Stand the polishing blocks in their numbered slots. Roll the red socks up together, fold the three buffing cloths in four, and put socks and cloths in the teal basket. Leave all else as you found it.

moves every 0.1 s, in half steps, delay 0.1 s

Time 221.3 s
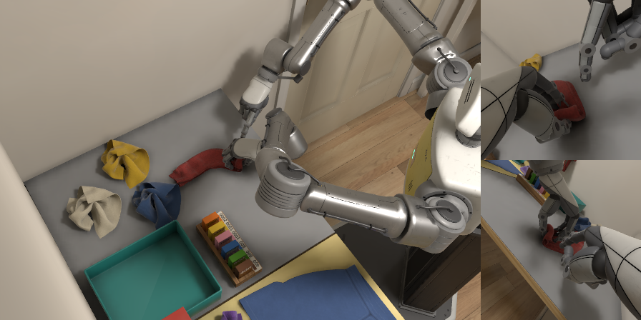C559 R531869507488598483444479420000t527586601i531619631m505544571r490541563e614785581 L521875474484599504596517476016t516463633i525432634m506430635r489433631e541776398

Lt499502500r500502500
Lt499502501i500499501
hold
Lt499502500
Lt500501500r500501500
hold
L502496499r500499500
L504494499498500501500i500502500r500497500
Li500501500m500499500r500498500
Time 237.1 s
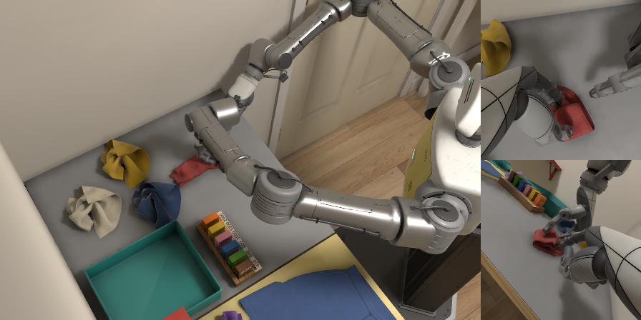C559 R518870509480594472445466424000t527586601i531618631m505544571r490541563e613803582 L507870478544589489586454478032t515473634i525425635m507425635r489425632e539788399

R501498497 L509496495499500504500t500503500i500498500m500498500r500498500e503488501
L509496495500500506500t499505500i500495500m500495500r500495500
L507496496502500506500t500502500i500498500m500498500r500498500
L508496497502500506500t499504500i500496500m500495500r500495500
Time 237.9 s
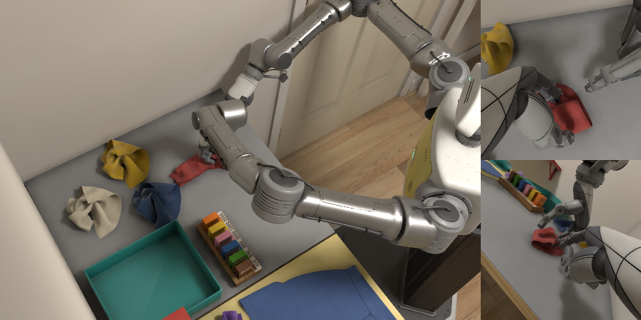C559 R518870509480594472445466424000t527586601i531618631m505544571r490541563e613803582 L510870477539592490589460477049t513481634i525417635m507417635r488416632e539784398

L513502496504500520500t500502500i500498500m500498500r500498500
L513502496505500521500t499505500i500495500m500495500r500495500
L513504496505500521500t500502500i500498500m500498500r500498500
L513502496504500520500t499504500i500496500m500496500r500496500
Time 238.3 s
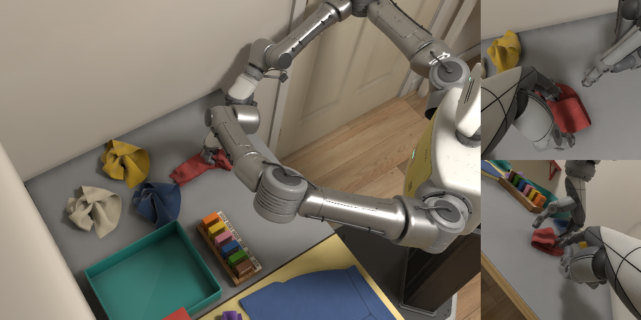C559 R518870509480594472445466424000t527586601i531618631m505544571r490541563e613803582 L511871477526596494593473476057t513485634i525413635m507413635r488412632e540780396

L511504496504500520500t500502500i500498500m500498500r500498500
L509504497505500521500
L508506497506500523500r500500499
L507508496506500523500
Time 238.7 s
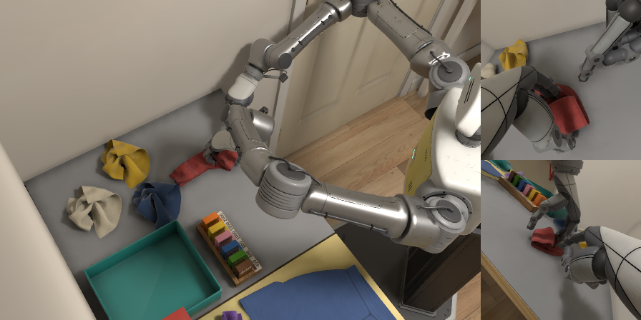C559 R518870509480594472445466424000t527586601i531618631m505544571r490541563e613803582 L513872477511599497596488475061t512488634i525410635m507410635r488410632e541775396

L505508496506500523500t500499500i500501500m500501500r500501500
L507508496506500523500
L506506498504500520500t501497500i500503500m500503500r500503500
L504502499502500512500t500496500m500501500r500506500
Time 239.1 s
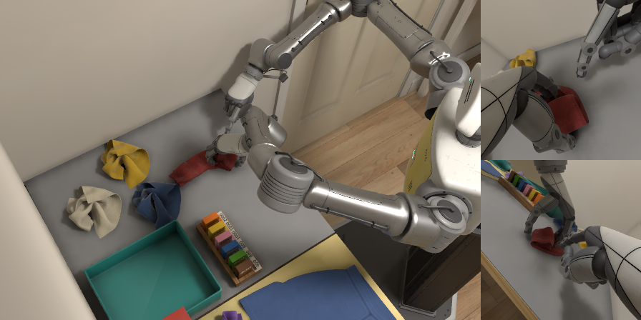C559 R518870509480594472445466424000t527586601i531618631m505544571r490541563e613803582 L513874476495600502597505475060t512487634i525411635m507411635r488411631e542773398

L501498497501498508500t500499500i500501500m500501500r500501500
L501498497t500498500i500503500m500504500r500503500
L504500499501500504500t501496500i500505500m500505500r500504500
L504500499502500506500i500505500m500505500
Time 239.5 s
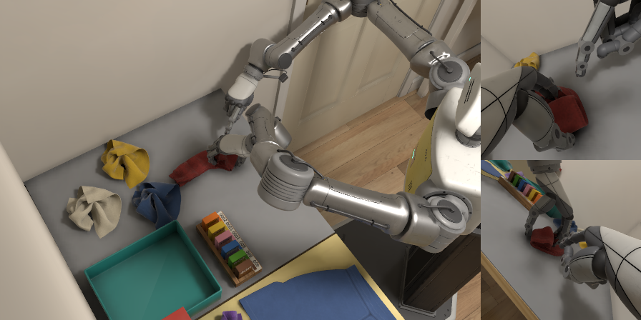C559 R518870509480594472445466424000t527586601i531618631m505544571r490541563e613803582 L513874477490599503596510476055t513485634i525414635m507413635r488414631e542773400

Lt500499500i500501500m500501500r500504500
Lt500494499i500503499m500502499r500505500
L501498497t501490498i499505499m500503499
Lt501489498i499506499m500504499r500503500
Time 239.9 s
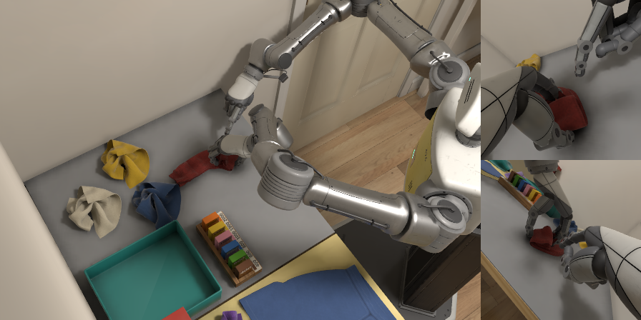C559 R518870509480594472445466424000t527586601i531618631m505544571r490541563e613803582 L513874477487599503596513476047t513480634i525418635m507418635r488420631e542773400

Lt500492499i500505500m500504500r500503500
Lt499497500r500503500
Lt499501501r500503500
Lt499502501m500502501r500503500
Lt500498500i500502500m500503500r500503500
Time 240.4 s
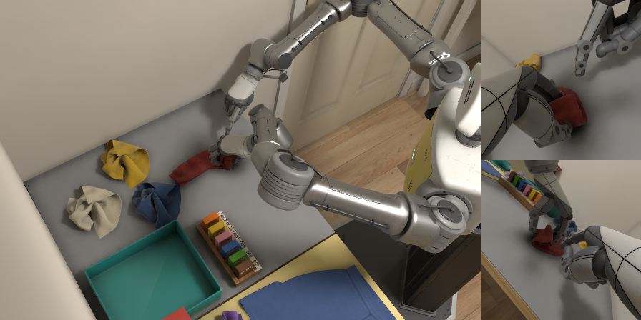C559 R518870509480594472445466424000t527586601i531618631m505544571r490541563e613803582 L513874477488599503596513476031t515471633i525425635m507423635r489426631e542773400

L504498499500502500500t500493499i500505500m500504500r500503500
Lt500492498i500505499m500504499
L505498496501500502500t500493498i500505499m500504499r500503500
L505500496t500495499r500503500
L506500498501500502500t499497500m500502500
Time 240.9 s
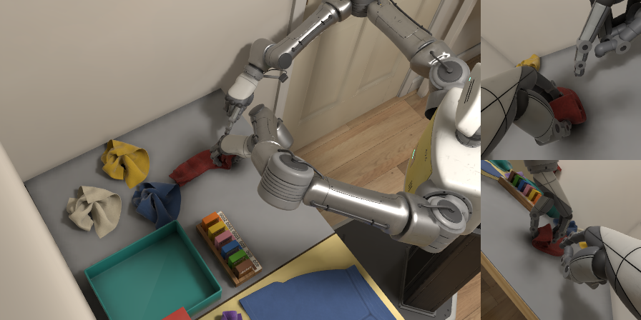C559 R518870509480594472445466424000t527586601i531618631m505544571r490541563e613803582 L513874477487599503596513475019t516464632i525430634m507428634r489430631e542773400

L506500498t499498500i500502500m500502500r500502500
L507498496501500502500t499498500m500502500
L507498496t499497499i499503500m500503500r500502500
L505498496501500502500t499497499r500502500
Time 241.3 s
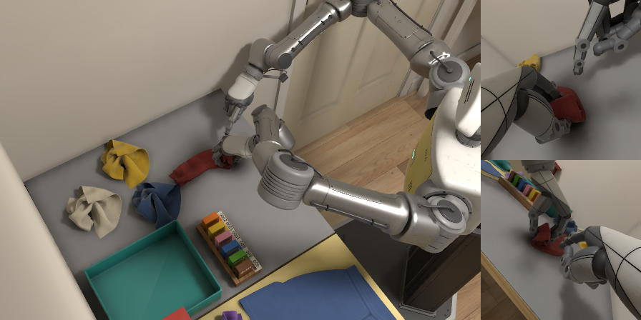C559 R518870509480594472445466424000t527586601i531618631m505544571r490541563e613803582 L514874476486599504596514475014t517462632i525433634m507430634r489433631e542773400

L506498498t499497500i500503500r500502500
L506500498501500502500t499497500m500502500r500502500
L506500498t499497500
L505500496t499496499i500503500m500503500r500502500
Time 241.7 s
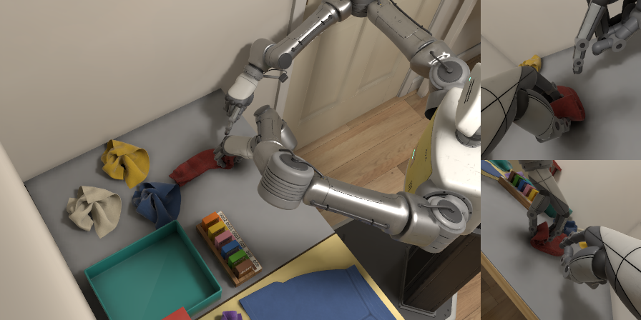C559 R518870509480594472445466424000t527586601i531618631m505544571r490541563e613803582 L515874476485599504596515475010t517460632i524435634m507433634r489435631e542773401

Lt500496499r500502500
Lt500496499i499504499m500503499r500502500
Lt500495499i499504499r500502500
Lt500495499r500502500
Lt500495499i500504499
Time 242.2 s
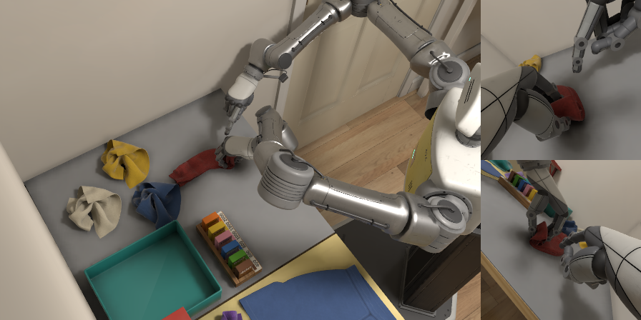C559 R518870509480594472445466424000t527586601i531618631m505544571r490541563e613803582 L515875476485599504596516475007t517459633i524436635m507435634r489439631e542773401

Lt500495499m499503500
Lt500495498i500505499r500501500
Lt500495498
Lt500494498i499505499m500503499r500502500
Lt500494498
Lt500494498
Lt500493498
R499498498 L499496498498500494500t500493498
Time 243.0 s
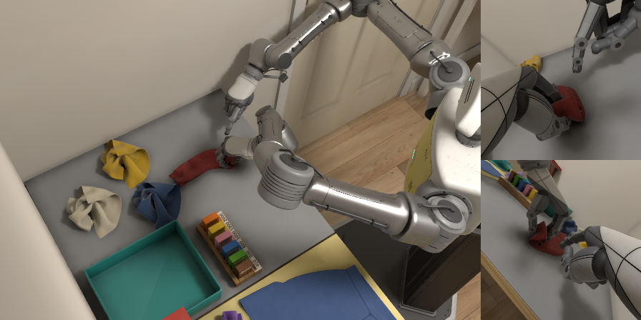C559 R518870509480594472445466424000t527586601i531618631m505544571r490541563e613803582 L515874476485599504596516475006t517459633i524437635m506437635r489441631e542773401

R497498499 L495492497494498481500t500493498i500505498
R497498499 L489488499492496471500t500493498
R496496499 L486486503493496466500t500493498m500503499
R495496497 L486486503495496466500t500493498
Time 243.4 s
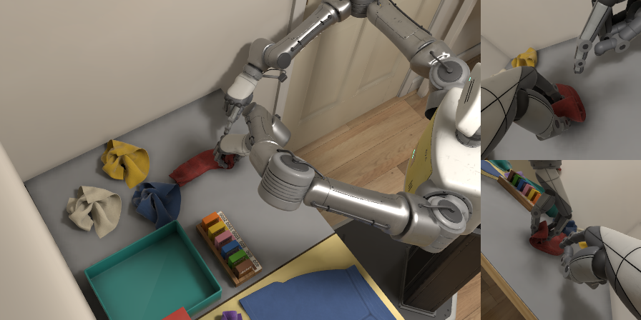C559 R517870510480594472445466424000t527586601i531618631m505544571r490541563e613803582 L514873476499600499597501477006t517459633i525438635m506437635r489441631e542772399

R495496497 L487486500495498466500t500493498
R497498497 L487488500495496468500t500492498r500501500
R497498499 L487490500496494470500t500492498
R497498499 L489494499495492472500t500492498i499505499
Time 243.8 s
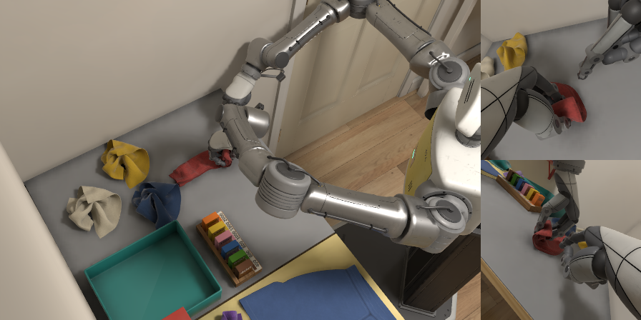C559 R516870510480594472445466424000t527586601i531618631m505544571r490541563e612804582 L512871477522597495595477480005t517459633i525438634m506438634r489441631e541776397

R496496499 L489496499495492474500t500492497
R496496499 L487496498495492474500t500492497m500503499r500501500
R496498499 L487496498497492473500t500491497
R496498499 L487496498497492473500t500491497i499505498
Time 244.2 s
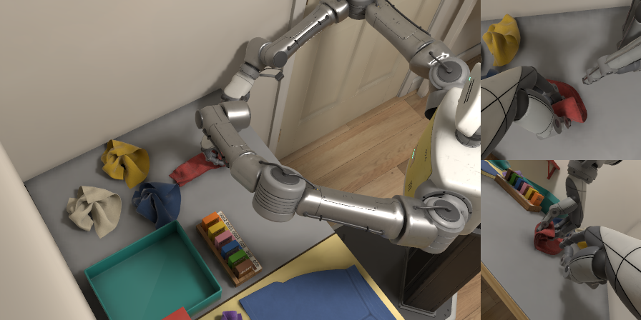C559 R515870510480594472445466424000t527586601i531618631m505544571r490541563e612804581 L510870477541591494590459487005t517459633i525438635m506438634r489442631e540782398

R496496499 L489496498498492475500t500491497
R496496499 L489498498499490477500t500491497
R496496499 L489500498499490484500t500491497
R496496499501500502500 L489504498500488487500t500491498
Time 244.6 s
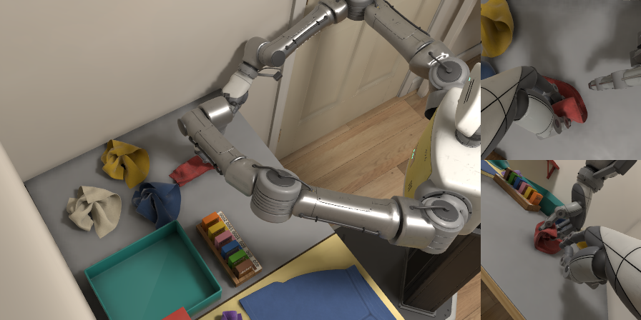C559 R513870510480594472445466424000t527586601i531618631m505544571r490541563e611805581 L508869477556582496582443493005t517459633i525439635m506438634r489443631e539789400

R497496499 L490504495501488489500t500491497
R497498499 L490504495501488489500t501491497
R496498499 L490504495499490490500t501491497i499505499
L492502496499492492500t501491497
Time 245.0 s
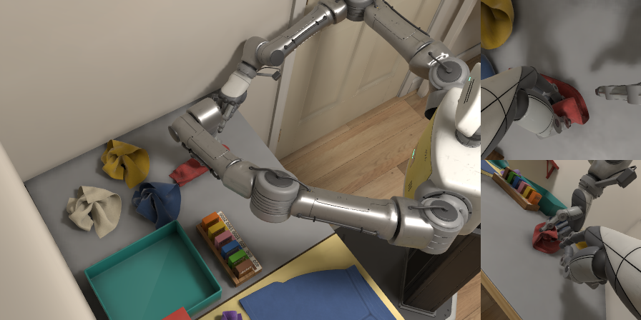C559 R512869511480594472446466424000t527586601i531618631m505544571r490541563e611806581 L506870477563578500578437500005t517459634i525439635m506438634r489443631e539794403

L497500497t501491497
R501496497 Lt501491497r500501500
Lt501491497m500503500
Lt501491497
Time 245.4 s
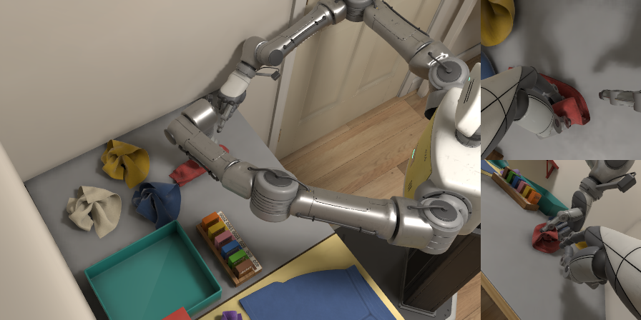C559 R512869511480594472446465424000t527586601i531618631m505544571r490541563e610806580 L505870477565576502576435502005t517459634i524439635m506438634r489443632e539796404

Lt501490497i500506498m500503499
Lt501490497m500503499
Lt501490497i499506498
Lt501490497
R499498492 L501498497499498498500t501490497r500501500
R496496480 L499498498499498496500t501490497m500503499
R493496473502498499500 Lt501489497
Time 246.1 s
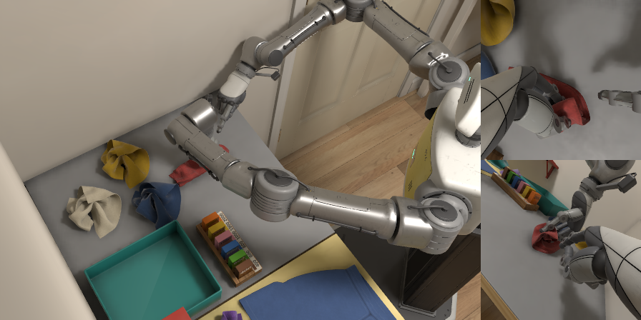C559 R511869510480594472446465424000t527586601i531618631m505544571r490541563e610806580 L505870477566575502575434503004t517460634i525439635m507439635r489444632e539796404

R492496471 L499498498501500497500t501489496
R494496470e477494482 Lt501489496i499506498e501512508
R492496469e478492484 L501498497t501489496
R492494471 L501498497500500506500t501490497e501492504
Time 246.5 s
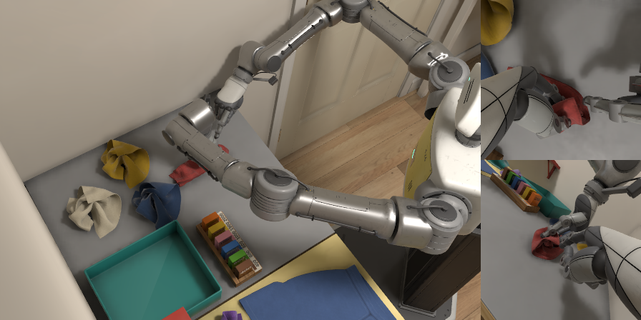C559 R510869504480594472446466423000t527586601i531618631m505544571r490541563e606805578 L504870477567574502574433502004t517459634i525439635m507439635r489444632e539797405

R492496471 L499498498499500515500t500494498i500504499m500502499r500498500
R495498474 L497496499499500522500t499500500i501500500m500499500r500494500
R496502482 L497496499499500522500t500502500i500499500r500493500
R499502490 L497498497500500519500t500502500i500498500m500498500r500494500
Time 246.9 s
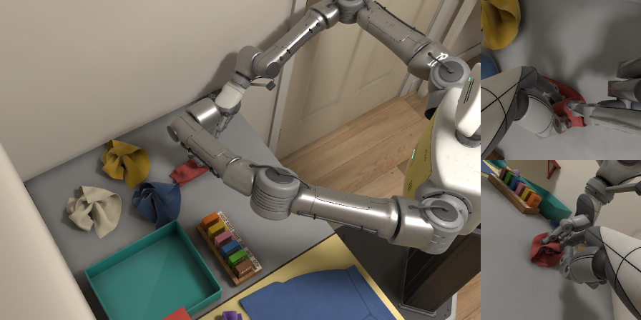C559 R508869499481594472446466423000t527586601i531618631m505544571r490541563e603803575 L503871477559581502581441503007t517461634i525438635m507438635r489440631e539793404

R500504494 L495498497500500519500i499498500m500498500r500497500
R500506494 L497498497501500521500t500501500
R500506494 L499498498499500528500
R500506494 L499500498498500532500t500499500i500501500m500501500
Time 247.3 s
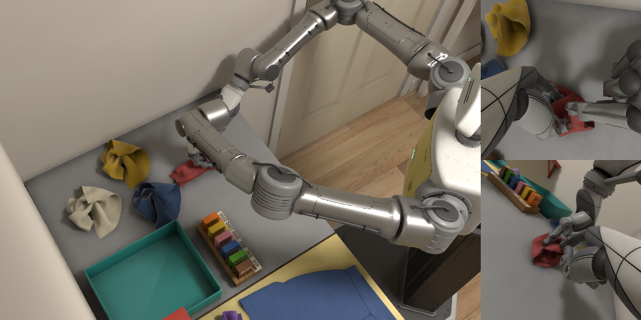C559 R507870498480594472446466423000t527586601i531618631m505544571r490541563e602803574 L502871476547588502588453503011t516463634i524436635m507436636r489436632e539788402

R501508496 L500500500497500535500t500499500
R499510496 L499500498499500534500
R499508496 L499500498499500534500t500499500
R499508496 L501500497498500532500t500501500i500499500m500499500r500499500
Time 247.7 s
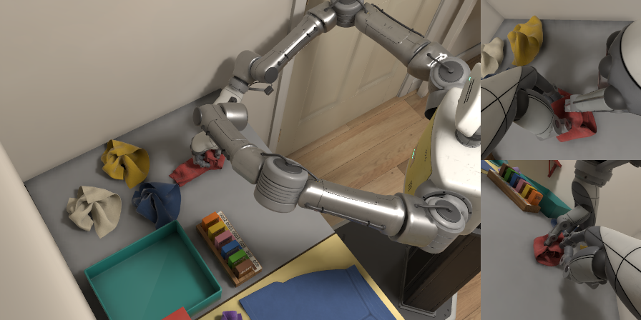C559 R507872498480594472446466423000t527586601i531618631m505544571r490541563e601805573 L500872476524597501597476503010t516463634i525436636m507436636r489436632e541780402

R499508496 L502498499499500528500
R499508498 L502498499499500523500t500502500i500498500m500498500r500498500
R499508496 L499500498500500519500t500502500
R499508496 L499500498499500517500t500503500i500498500m500498500r500497500
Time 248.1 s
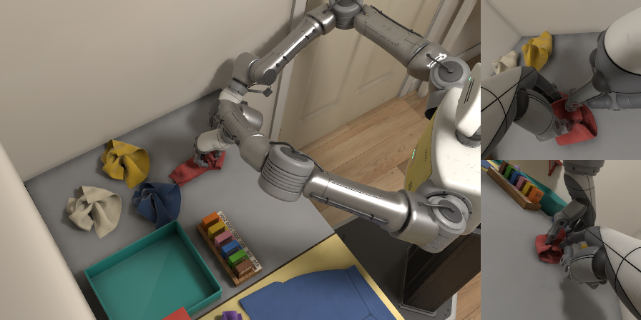C559 R506874498480594472446466423000t527586601i531618631m505544571r490541563e600807572 L499872476505600500600495503014t516465635i525435636m507435636r489434632e543773406

R499506496 L499502498499500515500i500498500
R501504497 L499500498498500513500t500502500i500498500m500498500r500498500
R501504497 L499498498498500513500t500502500i500498500m500497500r500498500
R501504497 L499496498500500513500t500503499i500498500r500498500
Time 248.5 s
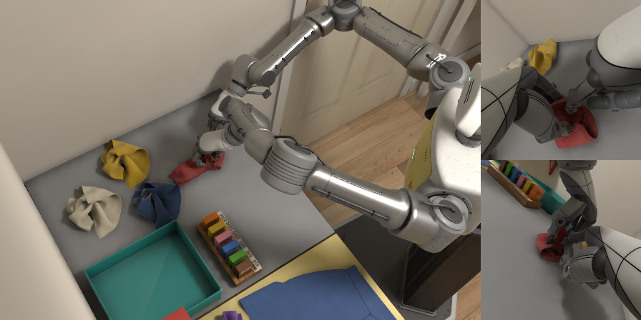C559 R506876497480594472446466423000t527586601i531618631m505544571r490541563e600808572 L498872476495600500600505503019t516468635i525432636m507433636r489432632e544771409

R501504497 L501498497499500511500t500503499i500497500m500497500r500497500
R501504497 L499498498499500509500e506496517
R501504497 L499496498499500509500t499503500i500497500m500497500r500497500
R501504497 L499496498501500508500t499504500i500497500m500497500r500497500
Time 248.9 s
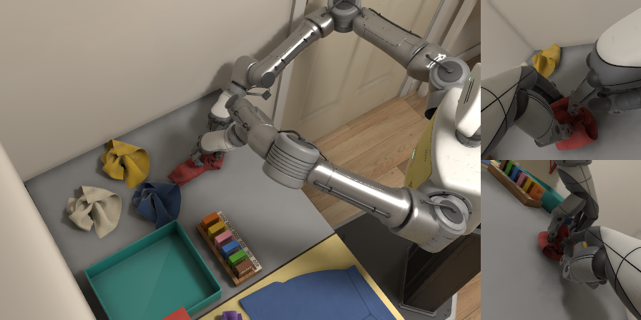C559 R505877497480594472446466423000t527586601i531618631m505544571r490541563e600809572 L498872476488599499599512503026t515471634i525429636m507429636r489429632e545770412

L501498497500500506500t499504500i500497500r500497500
L499498498500500506500
hold
hold
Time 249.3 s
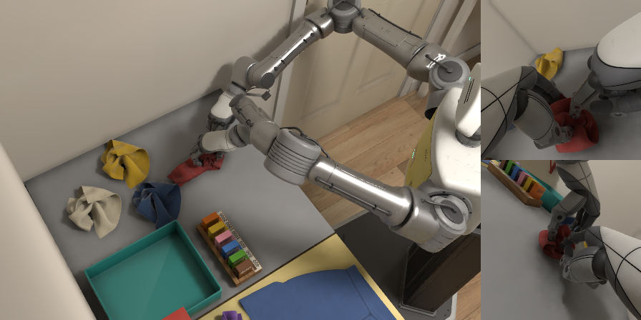C559 R505878497480594472446466423000t527586601i531618631m505544571r490541563e600810572 L497872476483599500599517503032t514475634i525426636m507426636r488425632e546769413

Lt500500501
hold
Lt500499501
Lt500499500
Lt500499500
Lt500499500
Lt500501500i500498500m500497500r500498500
R503500497 L501498496501500502500
R503502495 L498498494499500503500t500502500i500498500r500498500
R501504496 L499498496499500504500t500503500i500497500m500498500r500498500
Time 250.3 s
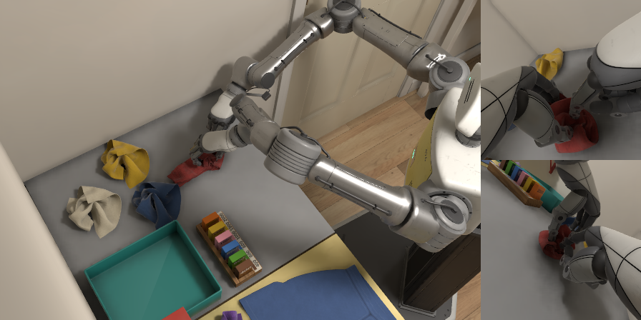C559 R505878497480594472446466423000t527586601i531618631m505544571r490541563e600810571 L497872476483598500598517503034t514474634i525424636m507424636r488424632e546769414

L499498498t500503499i500498500
R501502497 L499498498501500504500t499504499i500497500m500497499r500497500
R503500495 L497498497i500499500r500498500
L497498499499500503500t499504500i500497500m500496500r500497500
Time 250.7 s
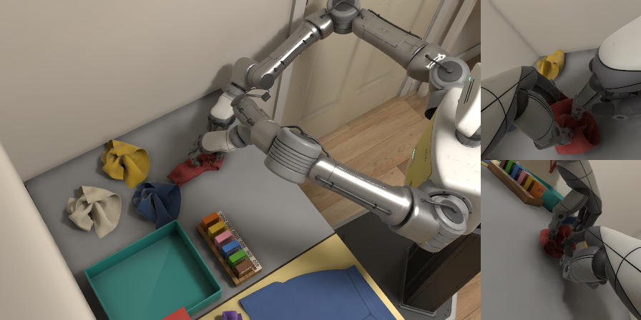C559 R505879497480594472446466423000t527586601i531618631m505544571r490541563e599810571 L496872476481598499598519503039t514477634i525422636m507422636r488422632e547769414

L499496498499500509500t499504500i500497500r500497500
L503494497500500519500t499504500i500497500m500497500r500497500
L506494498500500525500t499504500i500497500m500497500r500497500
L506494500499500528500
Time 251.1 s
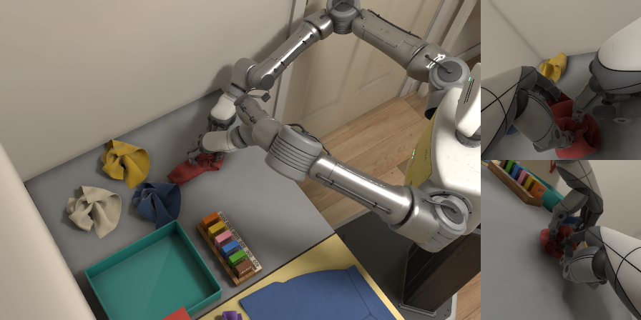C559 R505879497480594472446466423000t527586601i531618631m505544571r490541563e599810571 L495871476476597499597524503047t513481634i525418636m507418635r488418632e547768416

R502498499500502500500i499500500 L506494500499500528500t499504500i500497500m500497500r500497500
L506492500498500526500
R501498497500500500500 L506494498500500519500
Re494504494 L503498497499500511500
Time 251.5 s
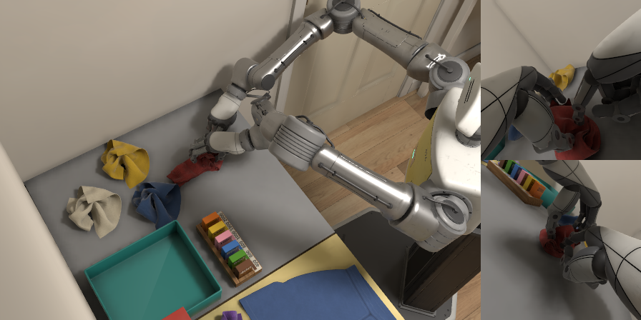C559 R505879497480594472446466423000t527586601i531619631m505544571r490541563e599810571 L496869476456590499590544503055t513486634i525415636m507414635r488414632e550768423

Ri501500500
hold
Lt500500501
hold
